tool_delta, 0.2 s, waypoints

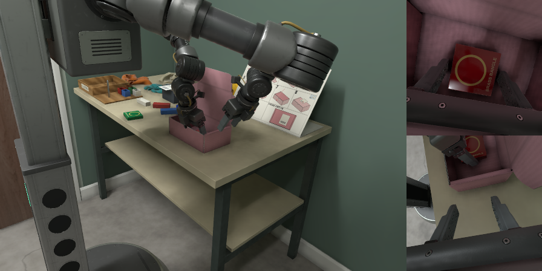R 98 399 948, -35 85 40, 75 0 66, 56. L -9 499 1087, 25 94 23, 66 1 -75, 83. Base. Camera 521, 1 42 91, 100 -3 0

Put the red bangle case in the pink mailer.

R500500500500499500500 L501500500499500502501 B500500500
